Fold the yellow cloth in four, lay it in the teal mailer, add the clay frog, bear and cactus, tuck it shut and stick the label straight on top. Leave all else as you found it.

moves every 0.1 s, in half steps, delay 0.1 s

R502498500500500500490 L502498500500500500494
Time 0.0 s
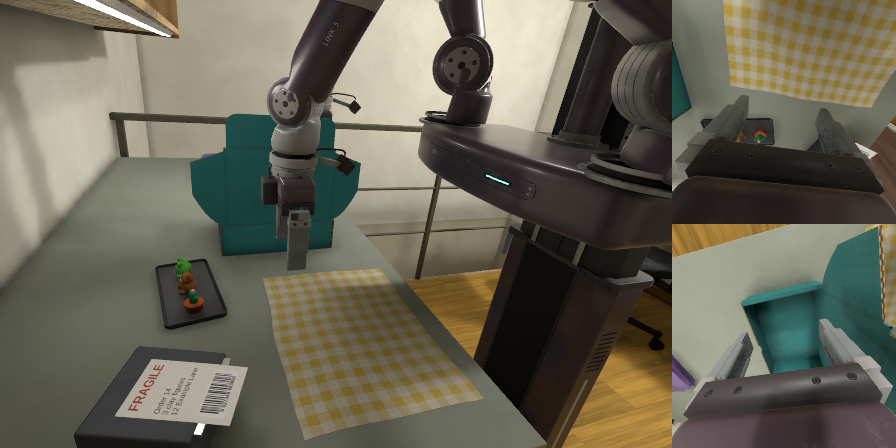C524 R491557464500600500530500405094e518435454 L489572381500600500530500405094e526457367

R502476500500504500500 L516502481500510500500
R502440500500510500476 L537506451500526502486
R502406500500516502500 L559508425500540502500
R502386500500520502482 L572510409500550502491
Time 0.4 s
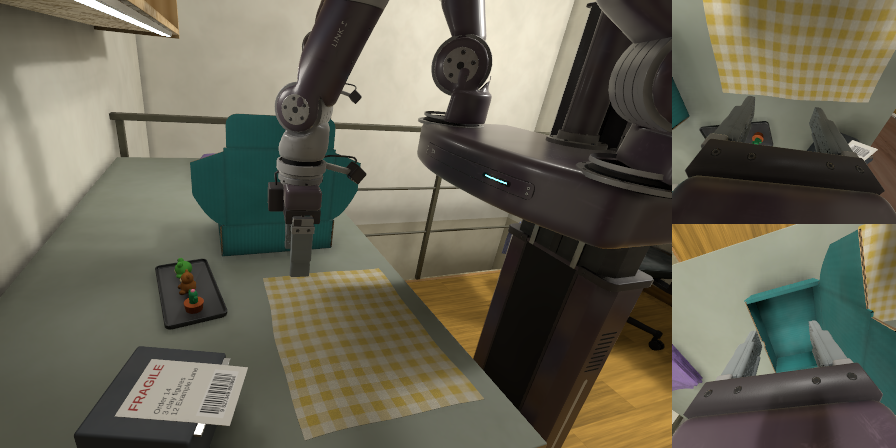C524 R491548464499600500525500403068e522431452 L493573374499600501517501401078e527455365

R505378495500524500500 L576512402500556502500
R506380484500526500496 L576514402499556502491
R514392459500534500500 L576514402499556502500
R525412429500544500496 L576514402499554502495
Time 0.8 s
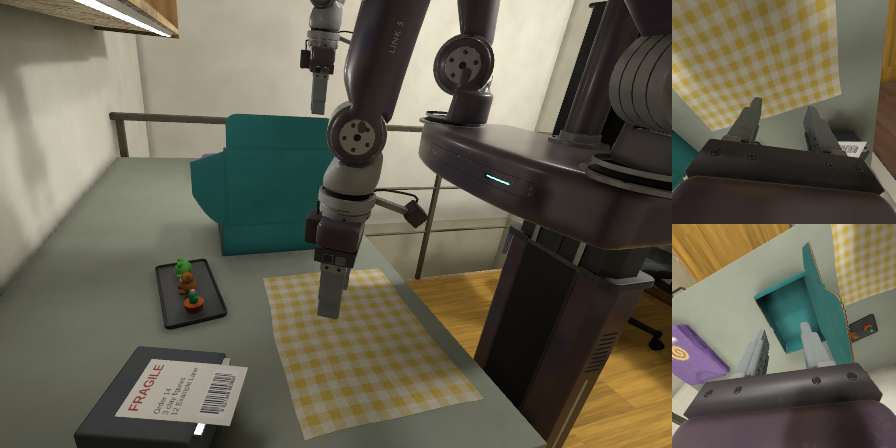C524 R492522461497600500507501400046e541420445 L509576352498600502476501403060e530451352

R536438406500548500500 L577514400499554502500
R542462392499550502500 L579514399500556502495
R545484385499546502500e553492488 L582514400500556502500
R545504385499540502500e530494496 L580514403500556500495
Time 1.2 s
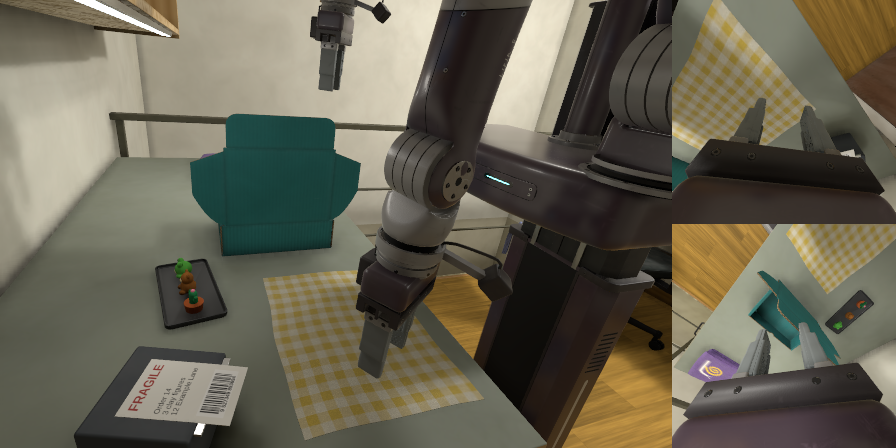C524 R499511440496600502471501404042e558416437 L524579330496600504438501421050e543454335

R540526391498538500500e505498497 L578516403498556500500
R535544394496536501500e481502488 L576516402498554500497
R534562400496534501500e458506474 L570514410498550500500
R533576411498534500500e439510456 L559510425498542499500
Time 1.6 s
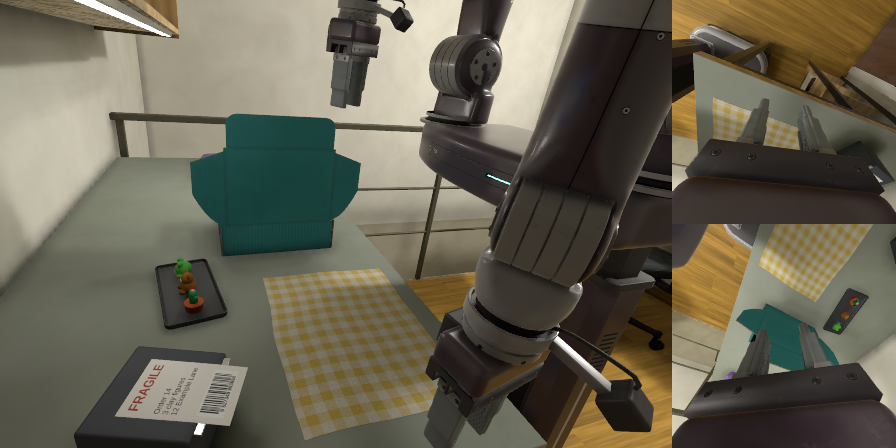C524 R507518416495600504445501416042e560415436 L540582309496600507412500453042e559458321

R530590422498534500500e432520435 L541506450498528499500
R525598429496532501500e431532423 L517502479
R523604438496530501500
R522606443496530501500 L500498500
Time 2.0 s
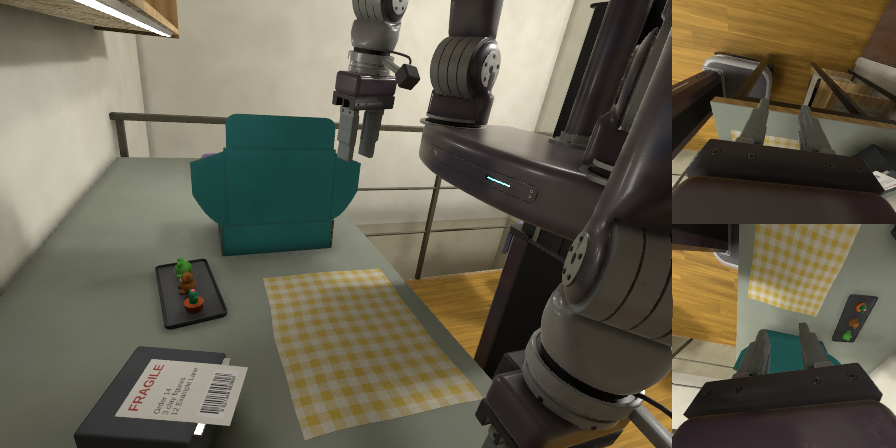C524 R513538399496600506426502433042e545420423 L547583300497600507405499469042e565461315

R523608445496530501500
R525608444496528501500
R525608444496528501500
R523606445497528503500
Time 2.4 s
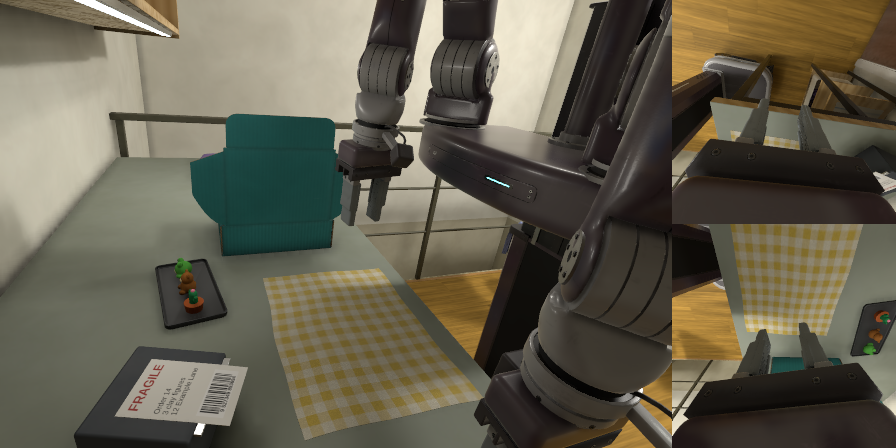C524 R517562387497600507413501450042e532435401 L547583300498600506405500468042e564461315

R522598451497526503500
R520586458498522500500
R513556472498516500500
R506524490
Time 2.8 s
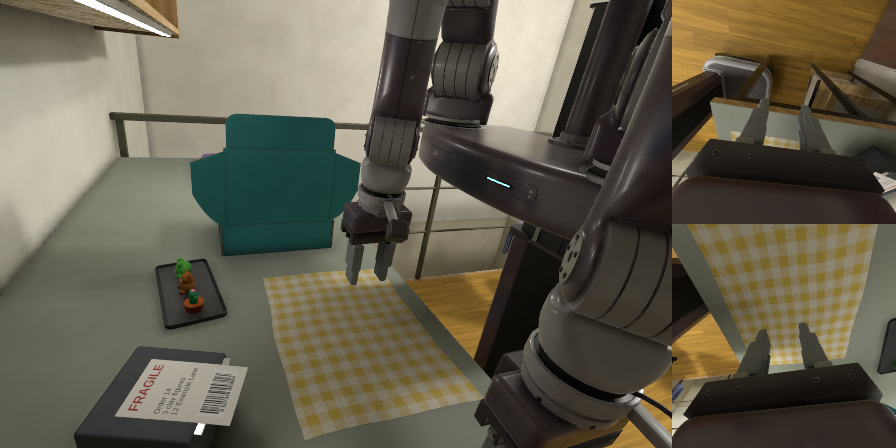C524 R521582377498600508406501467042e530455386 L547583300498600506405500468042e564461315

R502504500
hold
hold
hold
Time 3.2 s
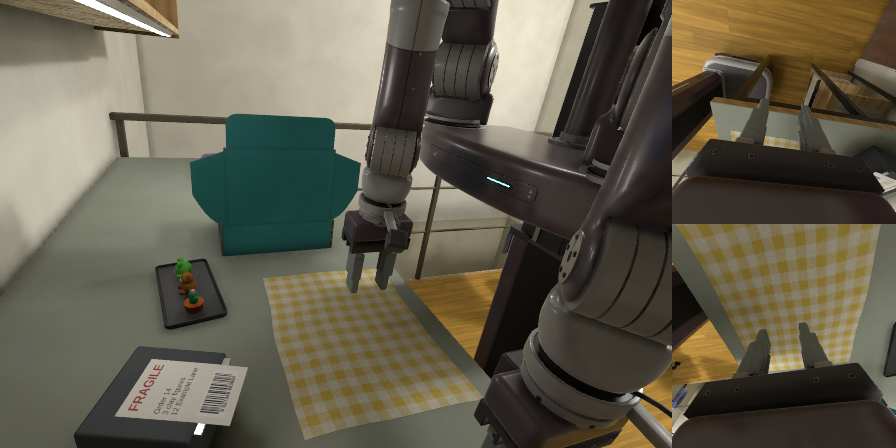C524 R522583376498600507405500469042e530458384 L547583300498600507405500468042e564461315

hold
R501498504
L501496504
hold
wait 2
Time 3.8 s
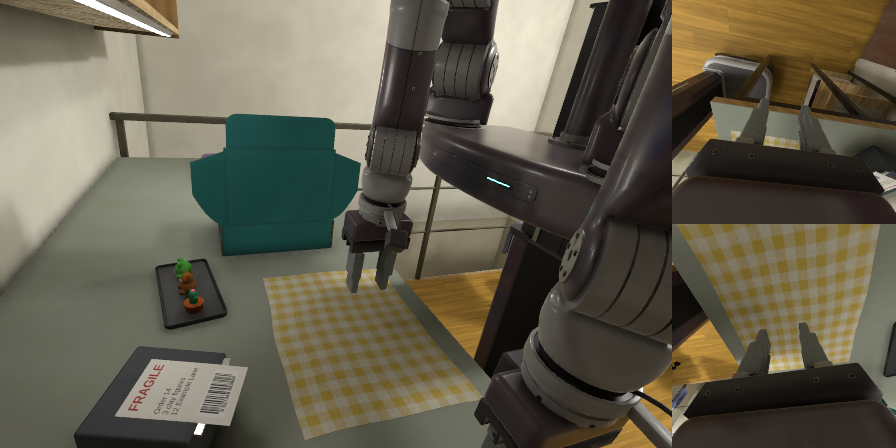C524 R522583376498600507405500469042e530458385 L547583300498600506405500468042e564461315

B498497500
B493488500
B485475500
B479464500
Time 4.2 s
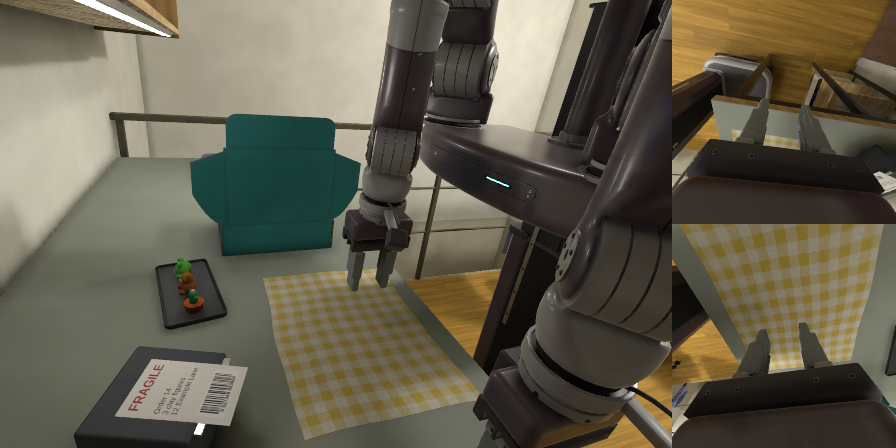C524 R522584379498600508405500469042e531458387 L547584303498600507405500468042e565460318

L503494512 B474456500
B470451500
B469449500
B470450500
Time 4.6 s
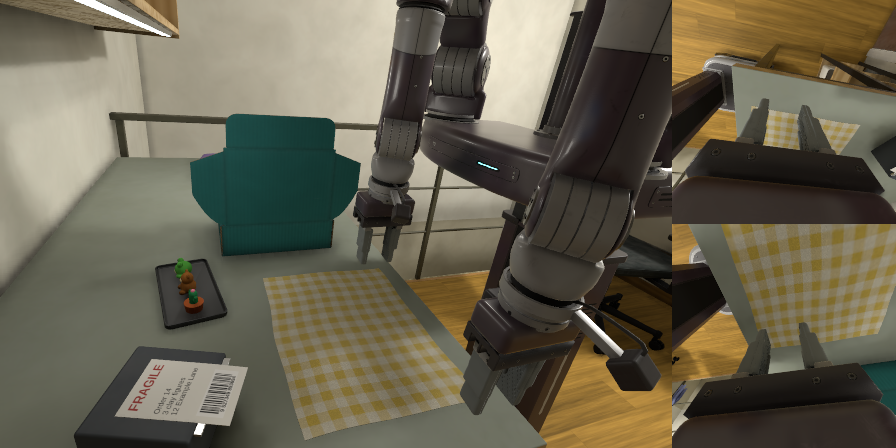C524 R528583403498600507405500469042e536458408 L553583327498600506405500468042e570460339

B473454500
B478462500
B483472501
B490483501
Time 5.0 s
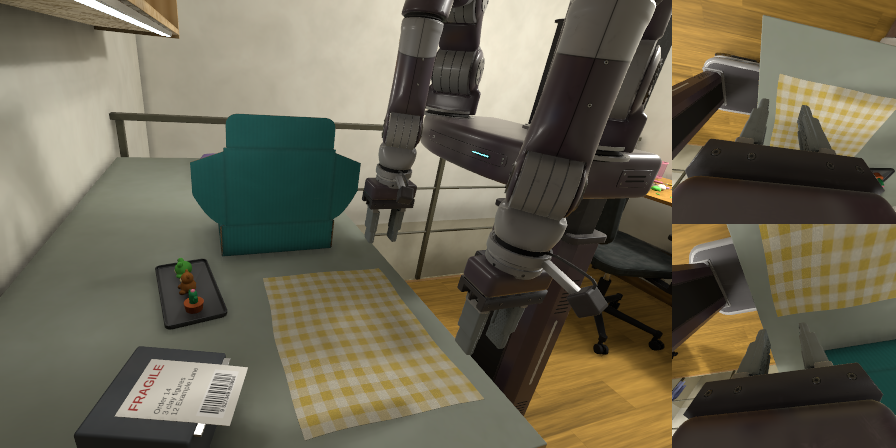C524 R533583424498600507405500469042e541458430 L558583348498600506405500468042e575461361

hold
hold
hold
hold
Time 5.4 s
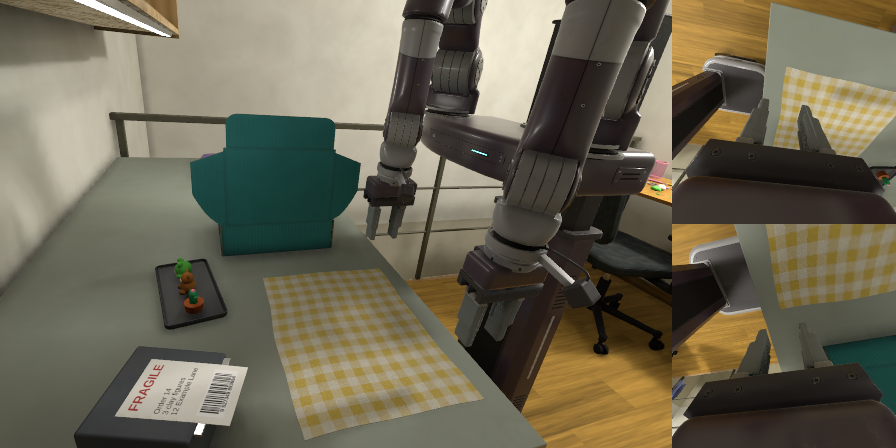C524 R534583426498600507405500468042e542458435 L559583350498600507405500468042e577461365

hold
R505522497496502499500 L504520499496502499500
R508546483492502500500 L504544491494502500500
R511558477492502500500 L502558483492504500500
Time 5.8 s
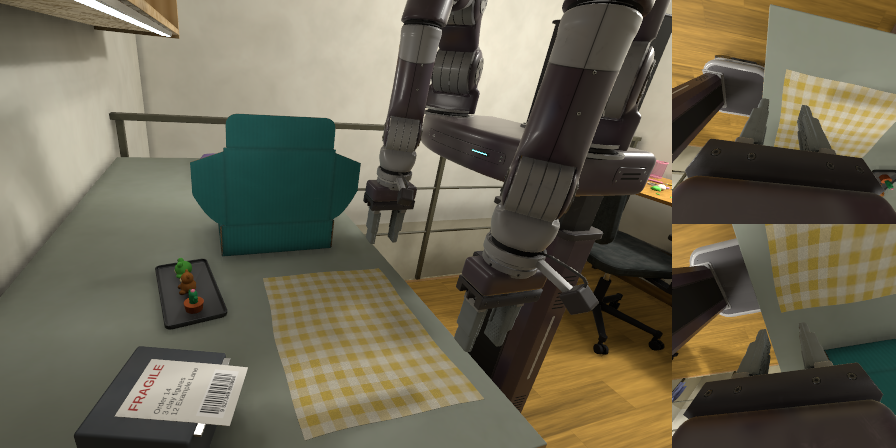C524 R534587425498600505405500469042e542460434 L559587349498600505405500469042e576462364

R511558477491504498500 L504558483491504498500
R509552485491504498500 L504552491492502500500
R504540493 L503540497494502501500
R504526499 L502524500
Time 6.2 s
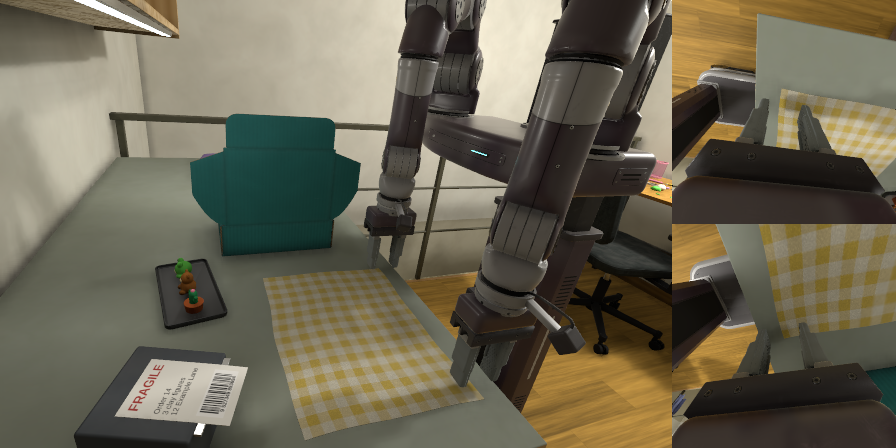C524 R536599421499600501404499471042e542472430 L559599346499600500404499471042e572473360

R502514501498500500500 L502512501
R500508500 L500508502
R500506500 L500506502
L500502500
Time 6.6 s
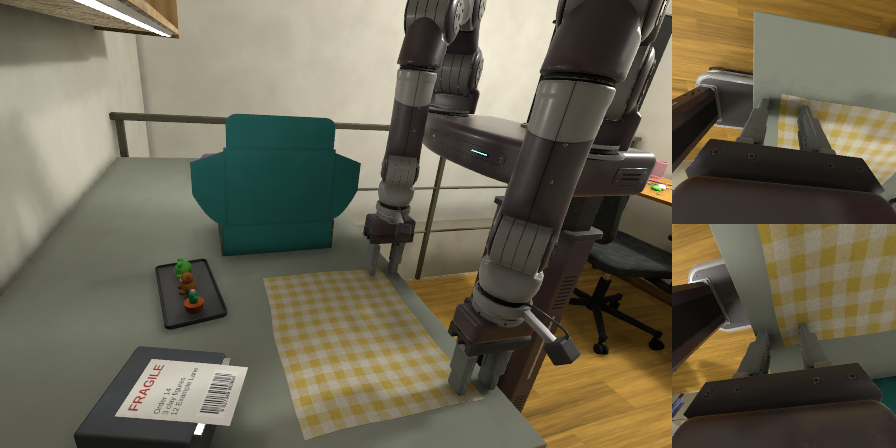C524 R536603420499600500404499471042e542476430 L560603346499600500404499471042e571477359

hold
hold
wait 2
R500504502 L501502504
R500506502 L500504502
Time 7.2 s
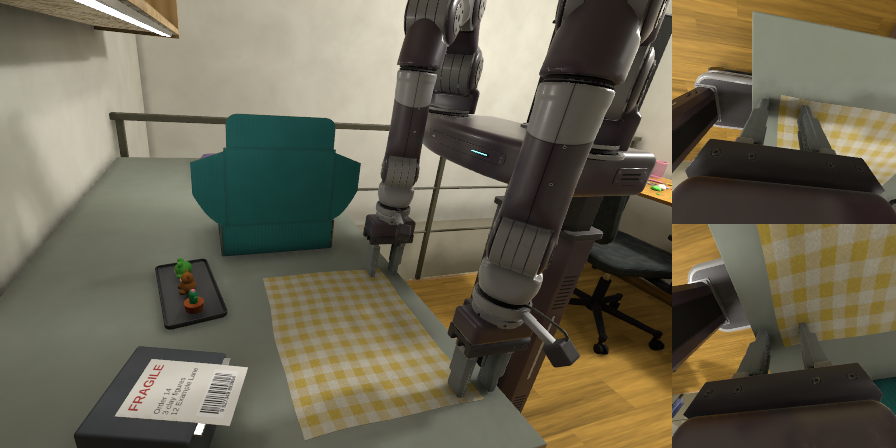C524 R536603420499600500404499472042e542476431 L560603346498600499404498472042e571477359

L502504501
hold
hold
R498506500500500498493 L498504500500500498492
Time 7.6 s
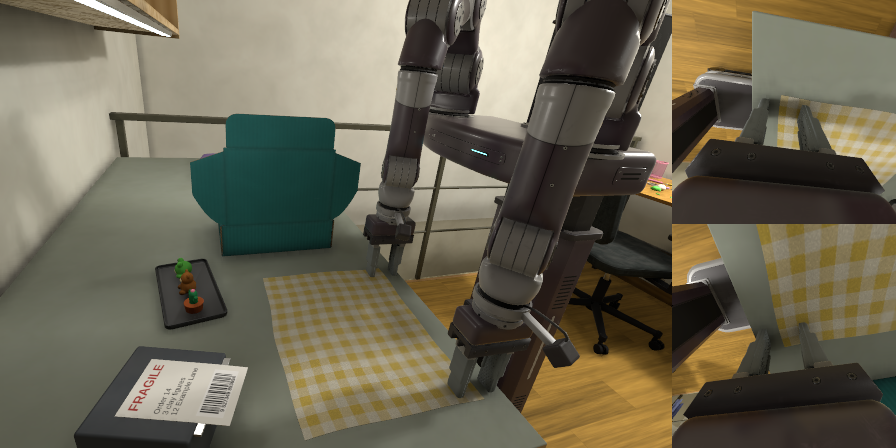C524 R536603420498600499404498472042e542477431 L560603346498600499404498472042e571478359

R494506501500500498485 L494504500500500498485
R492506502 L494506501
R494506501500500500490 L494506501502498500490
R492506500500500500490 L492506500502500500490
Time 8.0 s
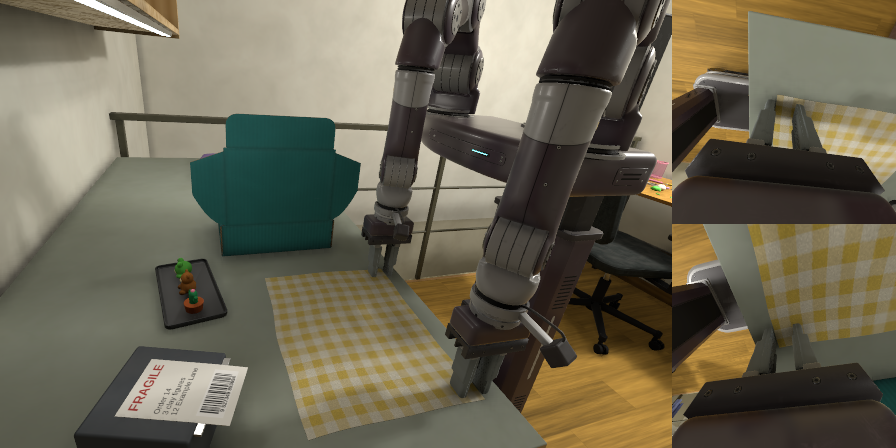C524 R535603420498600499404498471018e541477430 L558603345498600499404498472017e570478358

R492508500500500500492 L492506502500500498494
R490506501 L490506501
R488508501500500498496 L492506500502500500497
R487508499 L489506499
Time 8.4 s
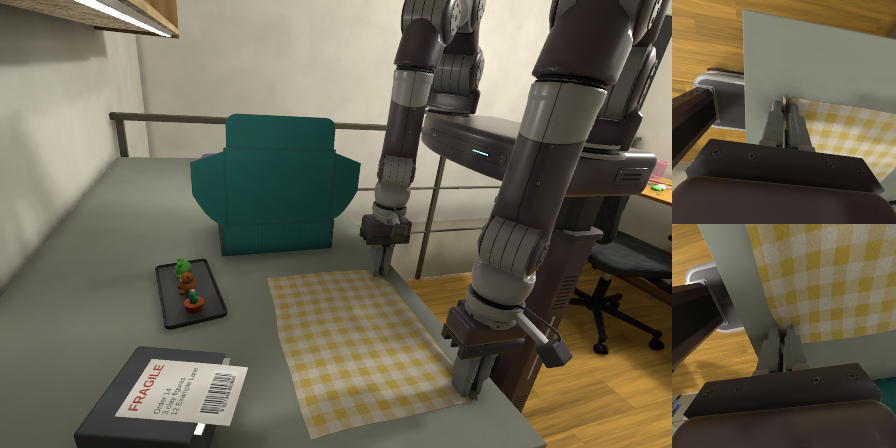C524 R533603419498600499404498471005e540477430 L557603345499600499404498471004e569478358

R489508499502500500495 L489506499500500500495
R489508499 L487506499
R489508499 L489506499
R489506499 L491504498
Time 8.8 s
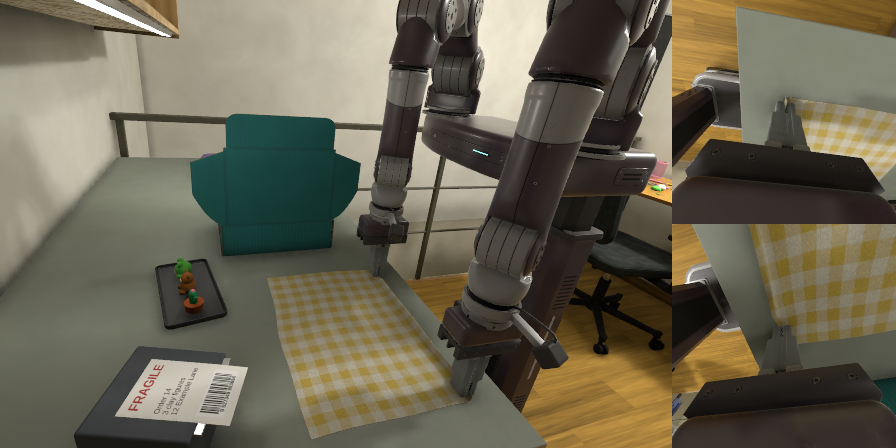C524 R532603419499600499404499471001e538477428 L556603345499600499404499471002e568478358

hold
hold
hold
hold
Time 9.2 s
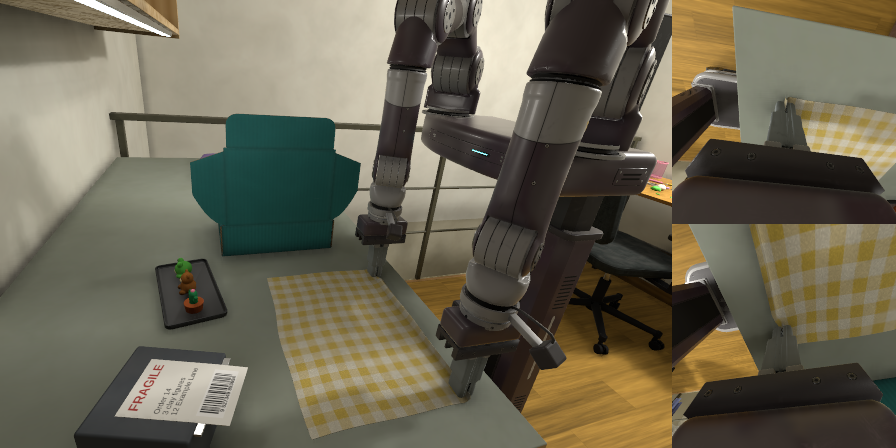C524 R532603419499600499404499471001e537476428 L555603345499600499404499471002e568478358

R484486496 L487484497
R473464492 L475462492
R460448490 L462446489
R449440488 L451440488
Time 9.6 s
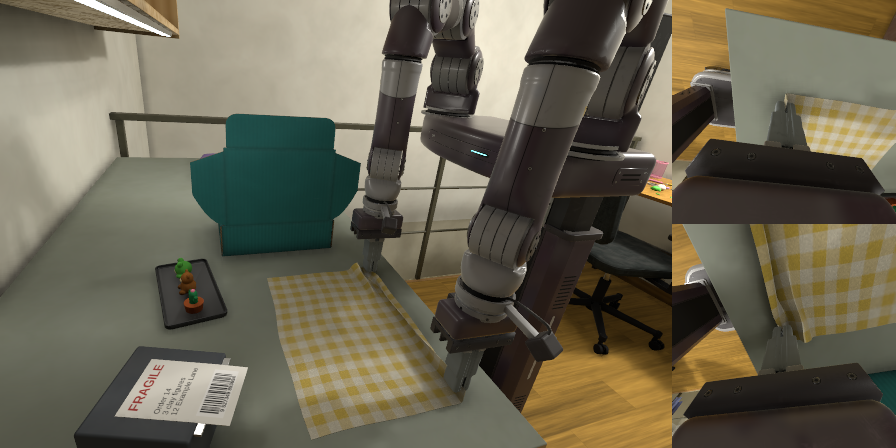C524 R528598418499600499404499471001e535473428 L551598343499600499404498471002e567475359

R436436483 L435434482500500498500
R419438475500500498500 L421436475
R406460471 L406460471
R399494470 L399494468502500500500
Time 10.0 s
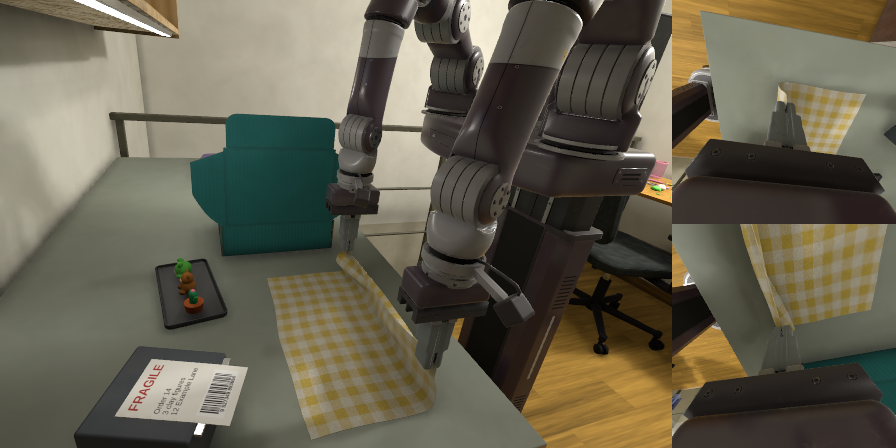C524 R512585413499600499404499471001e528462432 L536585339500600499404499471002e563467362

R402530472502500500500 L403530467
R411554475 L412552471
R429556481 L430556477
R447550487 L446548483
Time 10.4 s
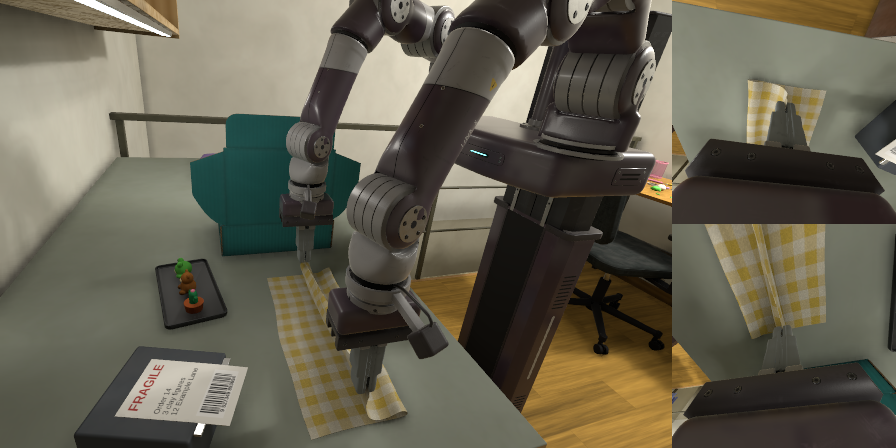C524 R491592407501600500404501471001e519474434 L515593333501600501404501472002e552478359

R465542491 L462540489
R476532494499500502513 L476532494499500502512
R487520499 L489518497
R496508499499502502524 L496506499498500500517
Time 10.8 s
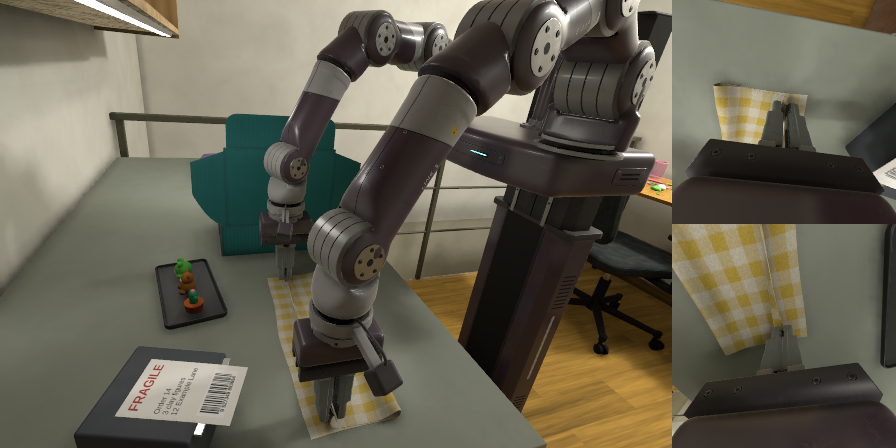C524 R484601405501600500404501471013e515487434 L507601330500600501404501472014e547491357

R500502500 L498500500
R498500500499500502500 L498500500499500502500
R485498498498500509500 L484498496496500509500e505510503
R469498493496500516500 L471498493495500514500
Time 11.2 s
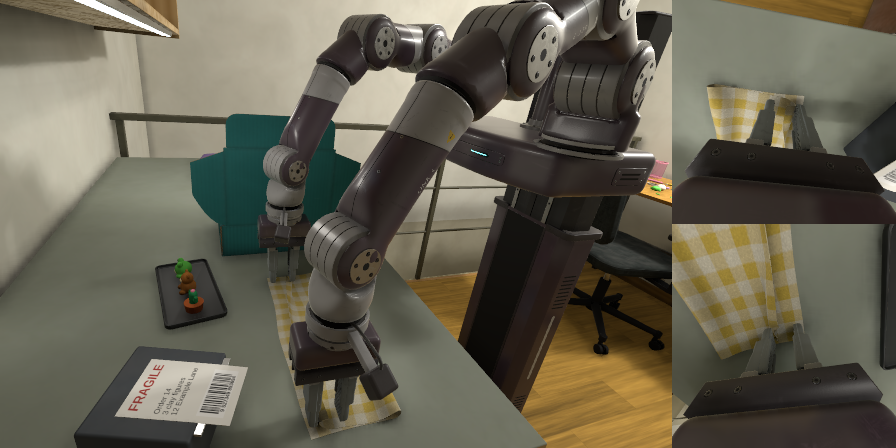C524 R483602404500600500404500472028e515489434 L507601330500600500404500472027e546492357

R460496490492500518500 L462496489494500518500
R460490488493500520500 L460494488493500520500
R484466496 L476496494495500514500
R510436506499498504500 L494496500
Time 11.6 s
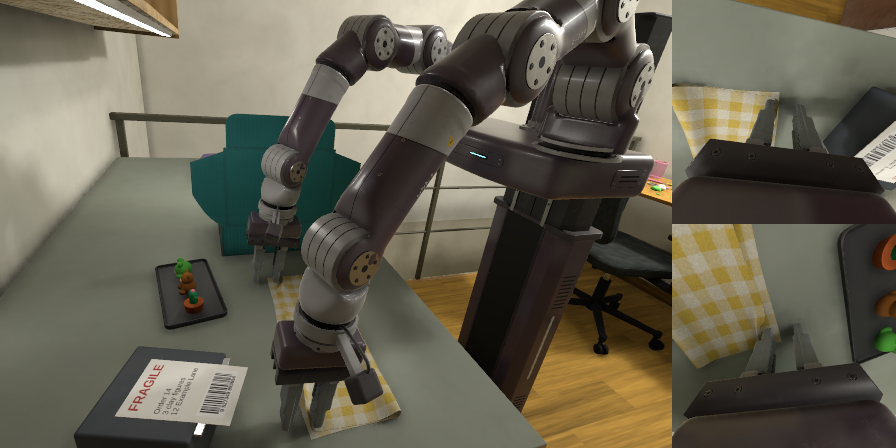C524 R475600402486599496405485472028e515489434 L498601327486599495405486472027e547494358

R524412512500490502500 L500496502
R529398517502482500503 L503492503
R532390521503476497500 L508466508
R533386525505472497500 L515440517500496502506
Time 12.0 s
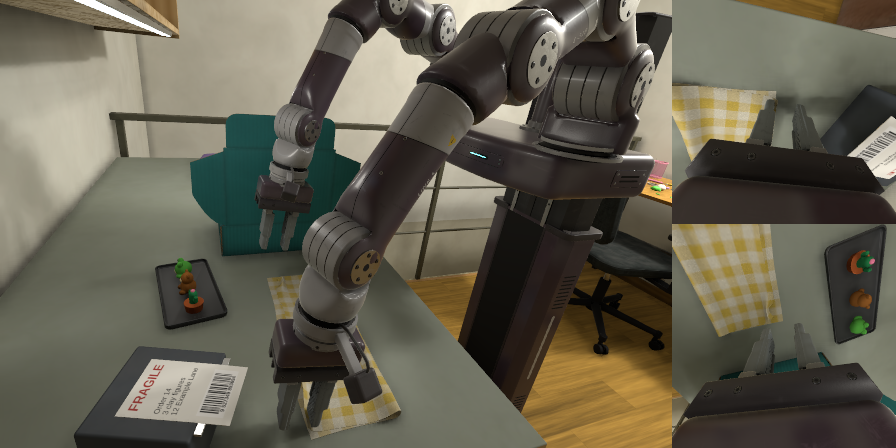C524 R479580404485599494408484463031e518471436 L498600328486599495405485472027e547494358

R533382525505468497500 L508432547500478500500
R535382524505468497500 L500440581501458498509
R534380526505470495500 L490450604503446497500
R534382526505468495503 L484460616505440497507
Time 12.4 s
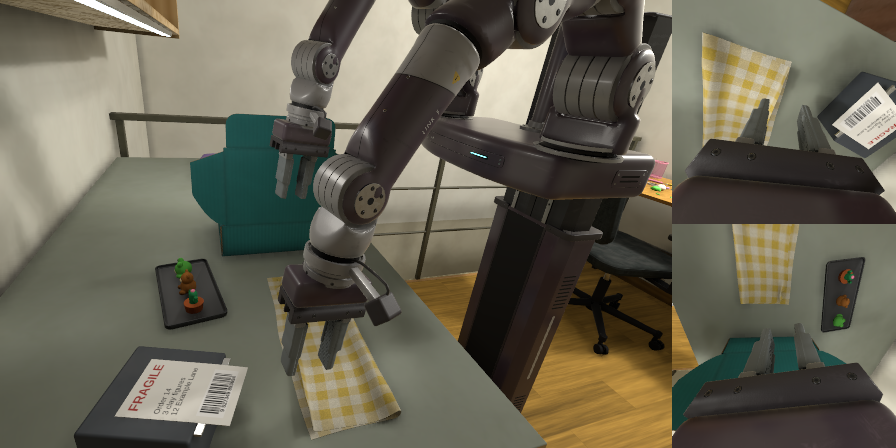C524 R485558408487599494418485445031e527449444 L499588337486599493411484457041e548479365

R536384528505466497500 L483466620505438497500
R540388535505466497500e550430549 L483468620505436497508
R546396550505464497500e552434557 L484472622505432497500
R552412565505462497503e556442564 L484482624505428497504
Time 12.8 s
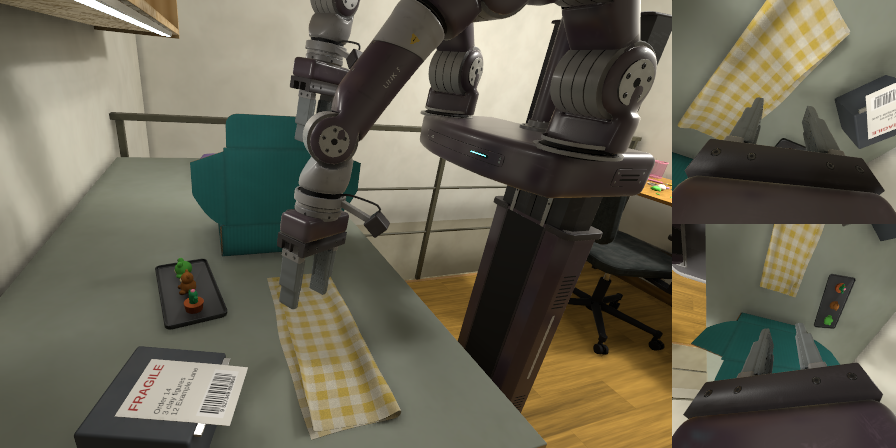C524 R494530415490599493436489424034e539432455 L495579365493599491445488417056e546471380

R559436584505462497500e559452569 L482498624505430497500
R560460598507464496500e559458569 L480514623506434499500
R560492604507466496500 L483540618506438500500
R556520605505466497500 L484556605507440502504
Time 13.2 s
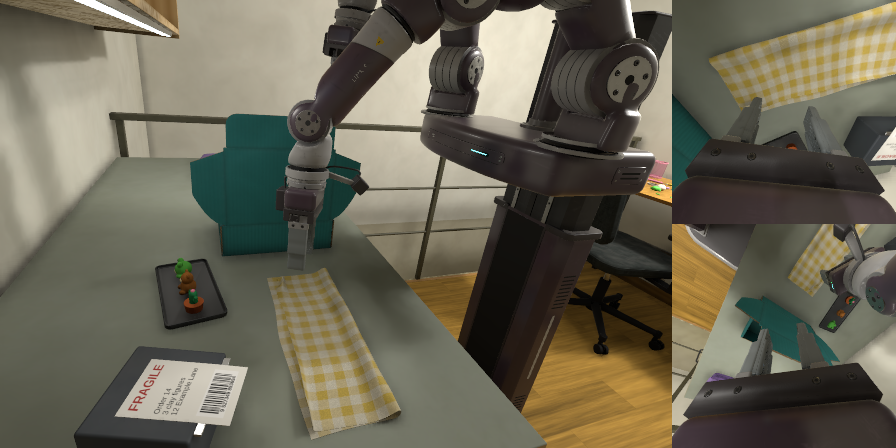C524 R505518434492600494460491409037e553420470 L492581391499600492493491401060e542472395

R546546598506466499500 L487558586507448502500
R536564586506466500503 L490548567505460503500
R527580572506466500500 L495528538504478501500
R520588561506466500500 L501508512502492501500
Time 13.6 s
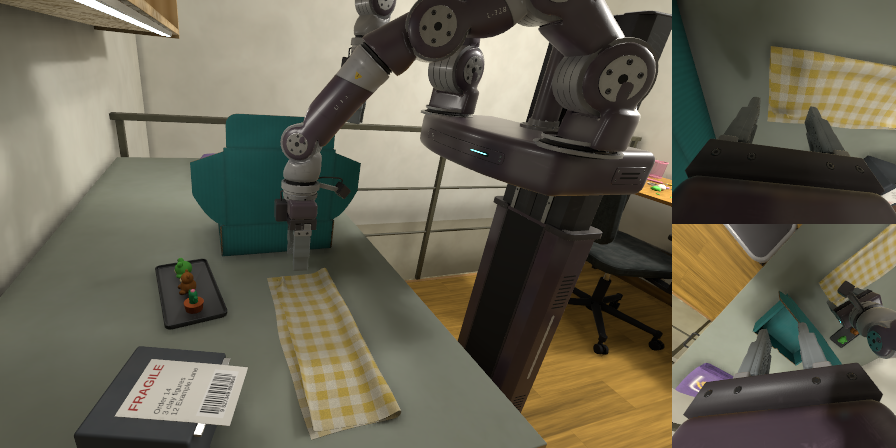C524 R514530454493600495484494401040e557418478 L490592408502600494527494404064e537484404

R513594552506468500500
R508596547504470501500
R506598546502472501500
R505596544502474501500 L500500502
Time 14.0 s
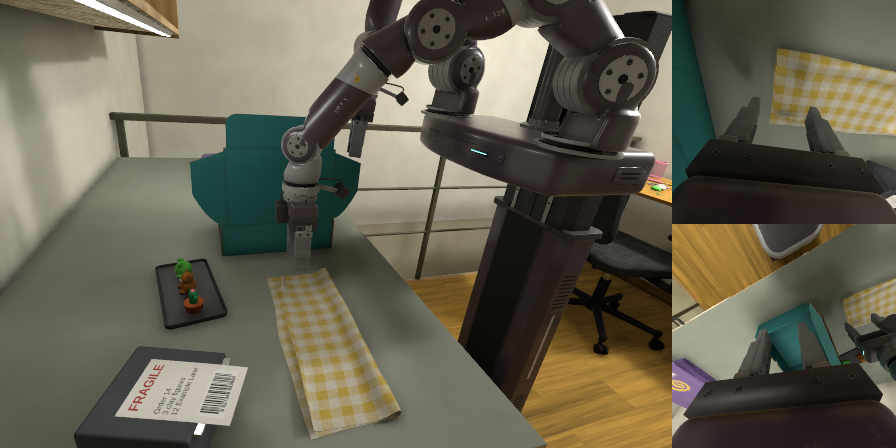C524 R516551465494600497507497400040e542425474 L490592409501600495529495404064e537485405

R504586540502476501500
R507572533500478502500
R505540519
R504512507502496501500 L504498499
